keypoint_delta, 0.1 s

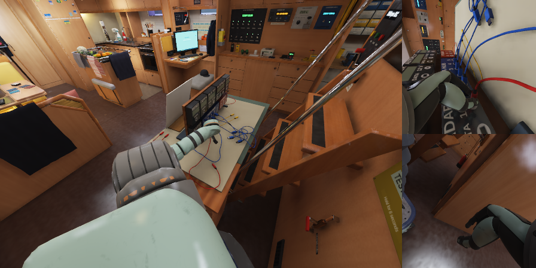R 269 878 -326, 0 100 0, 79 0 61, 13, tips 13 22 105, 13 57 105, 6 37 62. L -2 579 649, -56 77 31, -48 0 -88, 1, tips 13 -30 105, 13 -49 106, 6 -38 53. Base. Head 62 42. Camera 1488, -2 68 73, 100 3 0

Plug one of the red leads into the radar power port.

R500500500t500499500i500500500m500500500 L499500500502501503498501495t502477490i505523489m500500500 B500500500
